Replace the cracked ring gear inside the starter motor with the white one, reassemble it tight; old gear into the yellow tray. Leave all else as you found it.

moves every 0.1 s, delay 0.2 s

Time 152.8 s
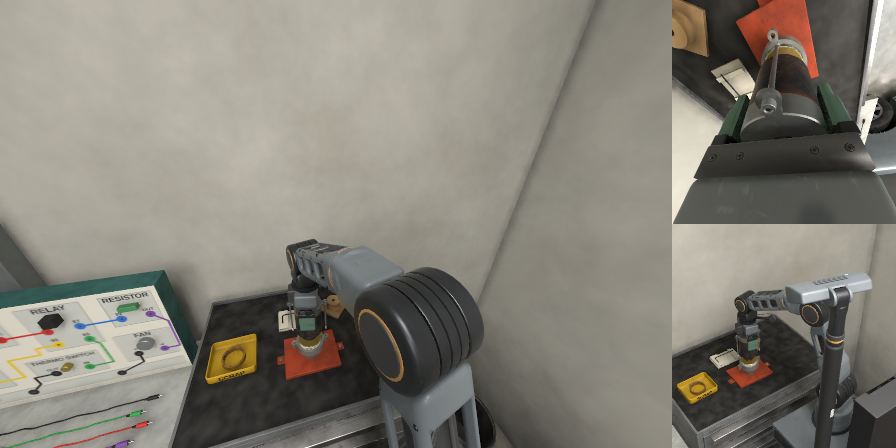C527 R479627357501600500506499400074e516547287

R500505499
R500502500
R501502500
hold
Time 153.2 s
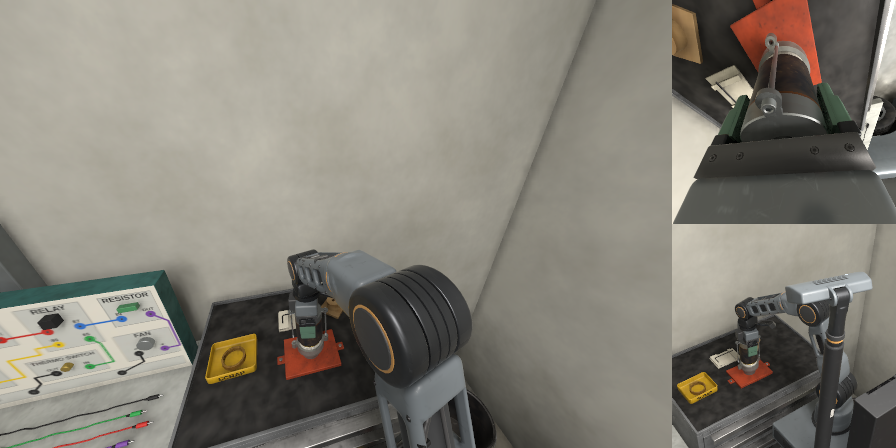C527 R479634356501600499506499400074e515548289

R500498500
hold
hold
hold
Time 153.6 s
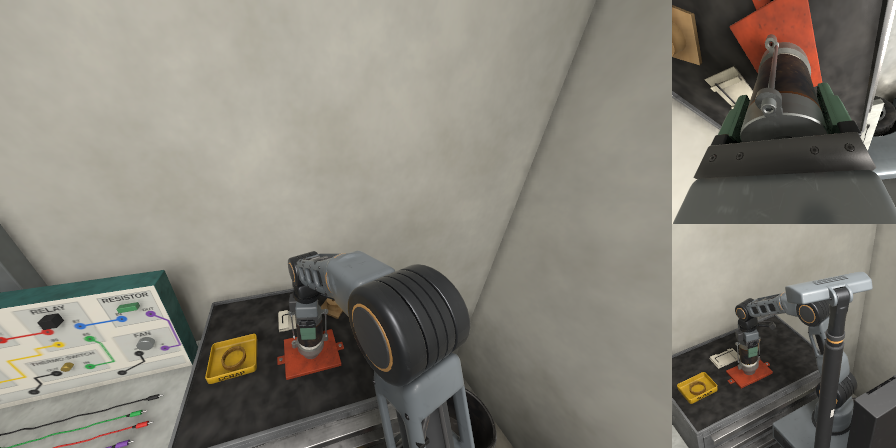C527 R479635357501600499506499400074e515548290

hold
hold
hold
R500499499500497500500
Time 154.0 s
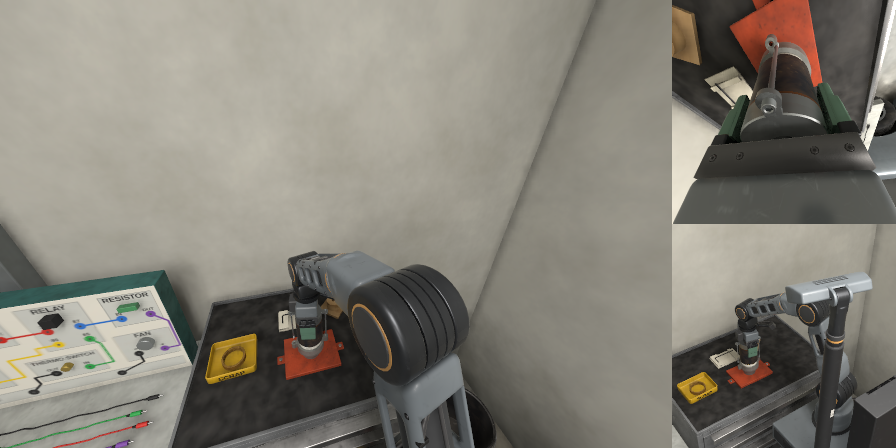C527 R479635357501600499506499400074e515548290

R501500499500494500500
R501502499500495500500
R500504500
R500505500
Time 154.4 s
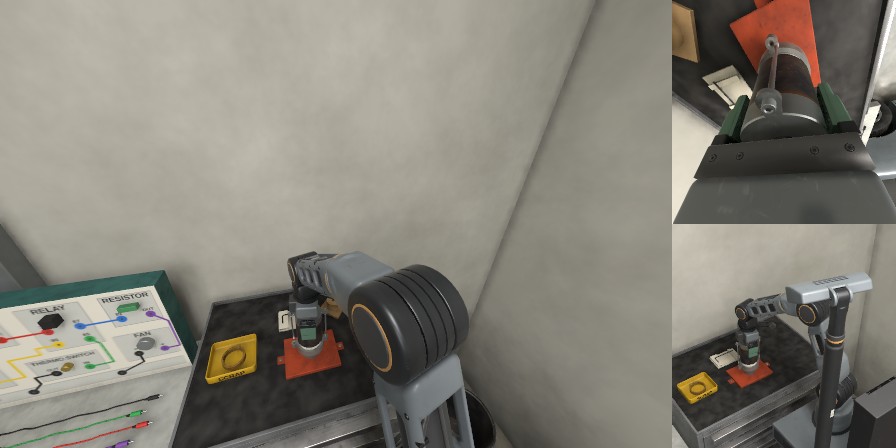C527 R479635356501600499510499400074e515548290

R500505500
R501505500
R501507500
R500506500
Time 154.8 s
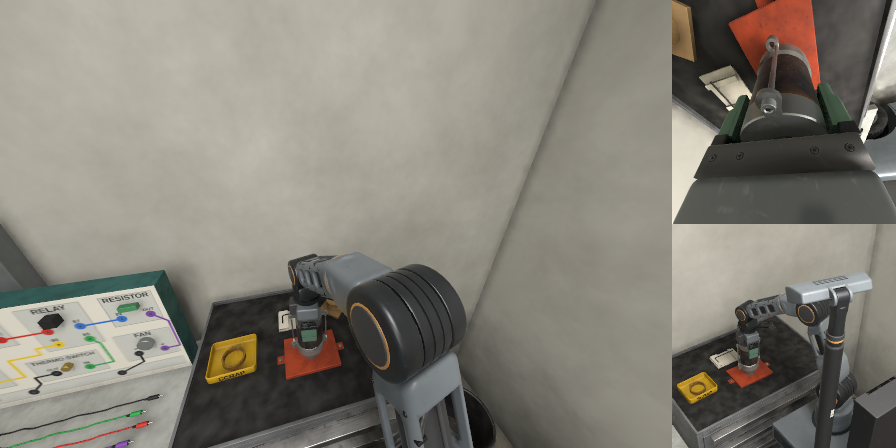C527 R479637356501600499512499401074e515549290

R500505500
hold
hold
hold
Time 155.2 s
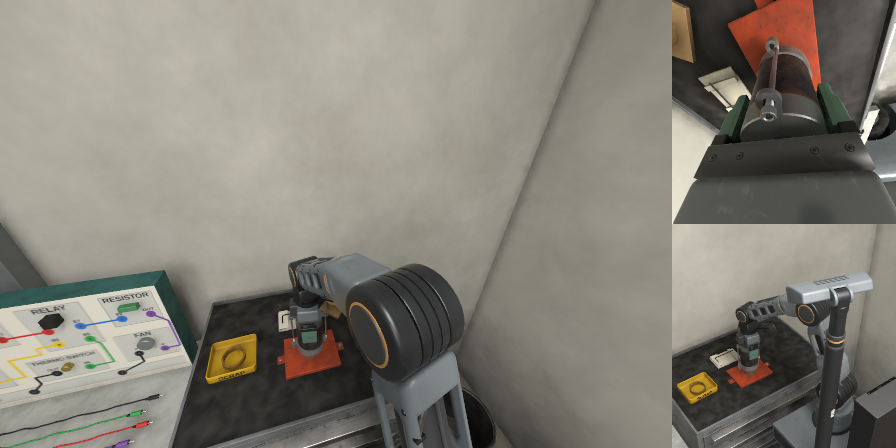C527 R479638357500600500512500401074e514549291

R500503500
R500501500500500500520
hold
hold
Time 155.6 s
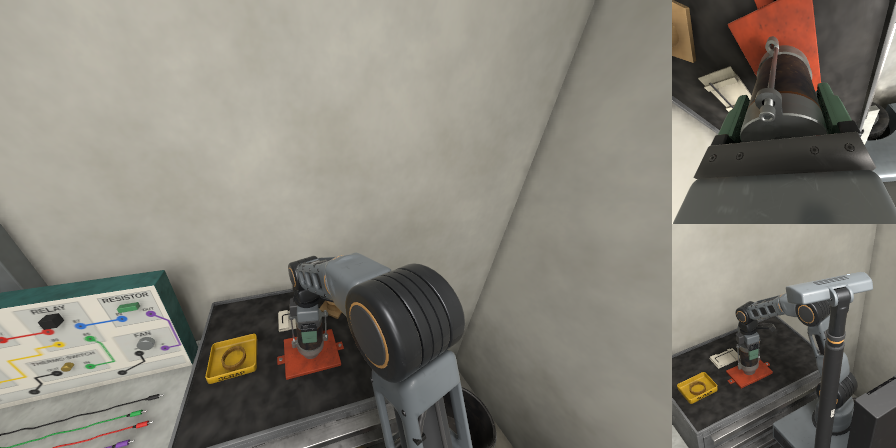C527 R479638357500600500512500401074e514549291

hold
hold
hold
R500499500
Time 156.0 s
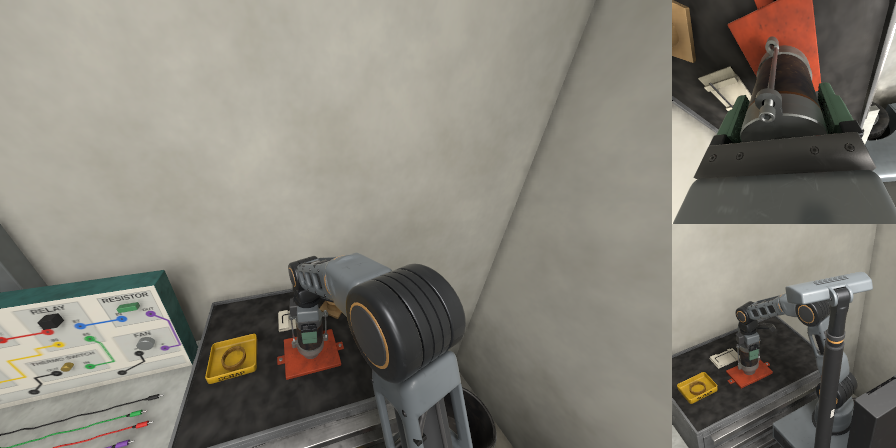C527 R479638356500600500512500401081e514549291

hold
hold
hold
R500495500
R500489500
